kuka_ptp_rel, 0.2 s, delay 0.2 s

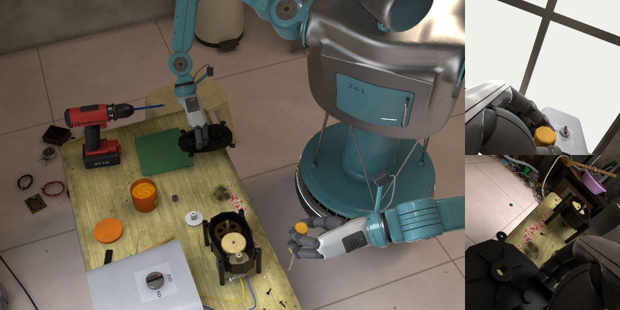R joints 82 113 -108 120 145 -19 -95, 339 -441 94, 0 0 -100, 74 67 0, 42, tips 15 15 124, 21 72 125, 4 73 125. L joints 100 26 -58 77 97 -48 41, 720 -9 392, -24 -84 -49, -96 28 0, 14, tips 16 -31 123, 21 -58 125, 4 -63 125. Torso joints 19. Camera 1331 165 1314, -59 -30 -75, -42 90 -3

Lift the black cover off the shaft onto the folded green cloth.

R: PTP_REL {A1 8.64, A2 2.60, A3 -6.69, A4 -6.11, A5 -0.51, A6 -3.26, A7 0.17}
R: GRIP(27.3)
L: PTP_REL {A1 -0.25, A2 -0.20, A3 -0.01, A4 -0.45, A5 0.14, A6 0.04, A7 -0.45}
L: GRIP(0.2)
SET_torso({t1 1.4})
